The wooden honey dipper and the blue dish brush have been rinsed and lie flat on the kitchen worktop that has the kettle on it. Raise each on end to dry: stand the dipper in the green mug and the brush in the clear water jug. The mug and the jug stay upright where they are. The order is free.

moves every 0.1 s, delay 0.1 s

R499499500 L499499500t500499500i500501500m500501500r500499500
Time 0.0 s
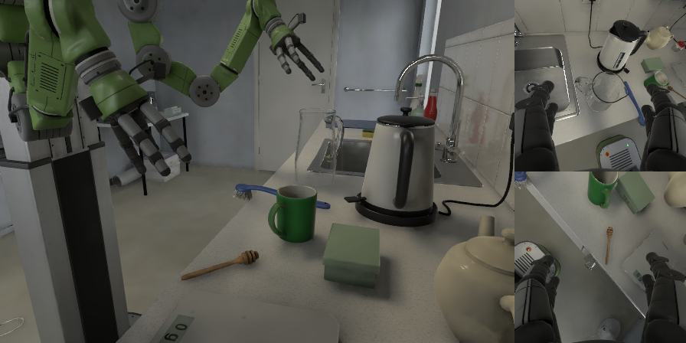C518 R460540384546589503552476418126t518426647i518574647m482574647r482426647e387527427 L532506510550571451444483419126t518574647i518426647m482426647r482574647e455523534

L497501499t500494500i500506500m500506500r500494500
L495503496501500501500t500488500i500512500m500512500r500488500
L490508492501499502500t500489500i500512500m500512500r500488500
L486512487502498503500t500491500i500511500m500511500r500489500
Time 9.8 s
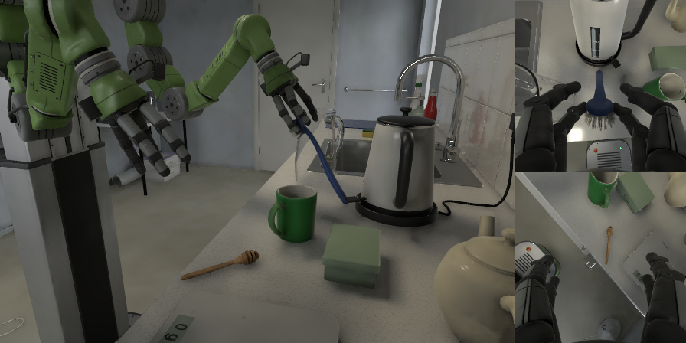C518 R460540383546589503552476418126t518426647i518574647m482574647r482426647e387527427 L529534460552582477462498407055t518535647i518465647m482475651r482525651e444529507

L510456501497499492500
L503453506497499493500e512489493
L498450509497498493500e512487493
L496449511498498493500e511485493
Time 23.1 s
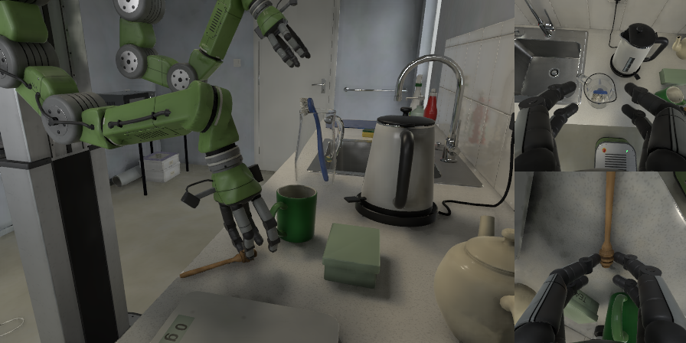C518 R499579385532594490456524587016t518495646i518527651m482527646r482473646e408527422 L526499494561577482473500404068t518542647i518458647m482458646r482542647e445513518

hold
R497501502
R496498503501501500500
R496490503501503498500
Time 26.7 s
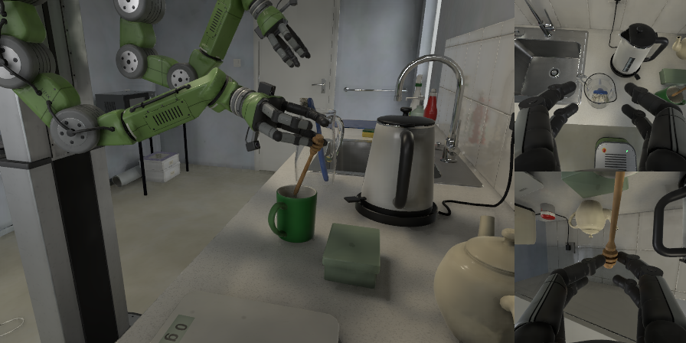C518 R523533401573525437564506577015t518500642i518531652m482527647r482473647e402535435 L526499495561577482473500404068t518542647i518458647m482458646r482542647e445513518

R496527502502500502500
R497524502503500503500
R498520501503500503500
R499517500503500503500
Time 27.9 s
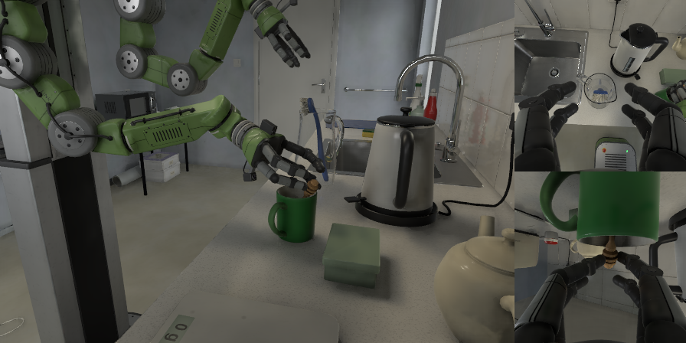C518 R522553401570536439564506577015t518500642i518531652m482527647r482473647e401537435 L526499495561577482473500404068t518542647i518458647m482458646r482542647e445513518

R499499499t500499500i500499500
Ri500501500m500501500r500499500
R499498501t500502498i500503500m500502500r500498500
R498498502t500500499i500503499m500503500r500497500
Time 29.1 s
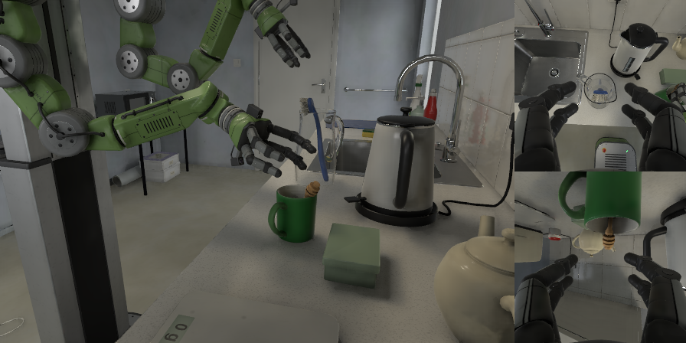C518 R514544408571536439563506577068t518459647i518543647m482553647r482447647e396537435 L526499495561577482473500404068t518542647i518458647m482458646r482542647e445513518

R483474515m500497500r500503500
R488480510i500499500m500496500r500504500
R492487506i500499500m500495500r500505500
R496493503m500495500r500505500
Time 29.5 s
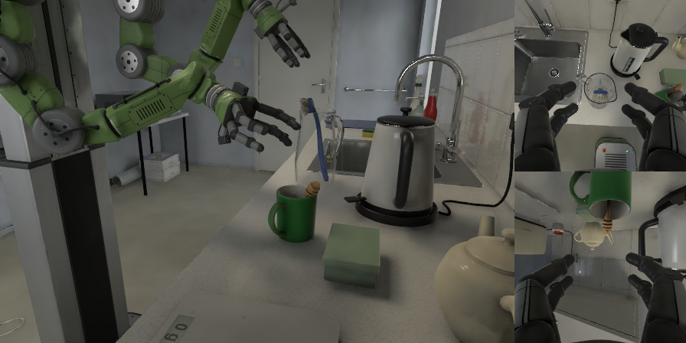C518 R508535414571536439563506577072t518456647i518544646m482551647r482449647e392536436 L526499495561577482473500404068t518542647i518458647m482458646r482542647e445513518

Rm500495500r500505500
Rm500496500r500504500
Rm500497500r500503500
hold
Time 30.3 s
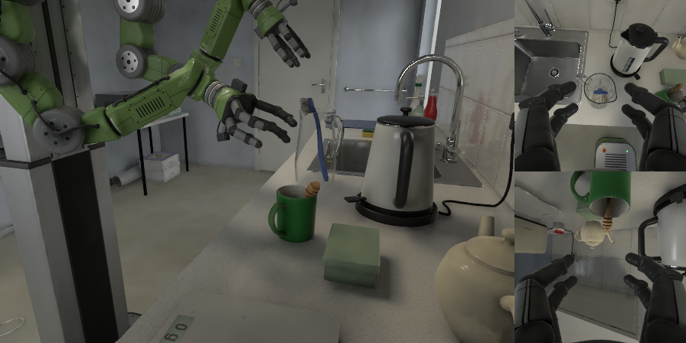C518 R507534414570536439564506577072t518456647i518544646m482544647r482456647e392536436 L526499495561577482473500404068t518542647i518458647m482458646r482542647e445513518

hold
hold
hold
hold
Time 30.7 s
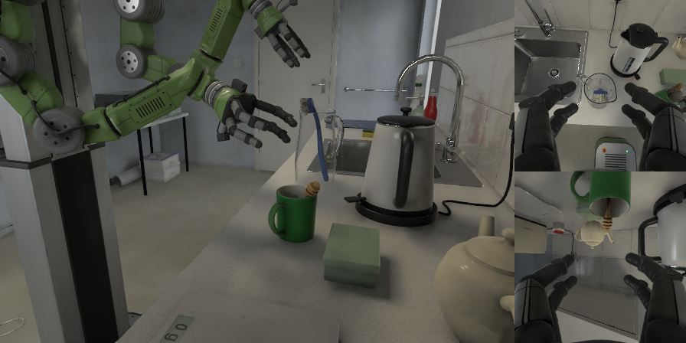C518 R507534414570536439564506577072t518456647i518544646m482544647r482456647e392536436 L526499495561577482473500404068t518542647i518458647m482458646r482542647e445513518

done
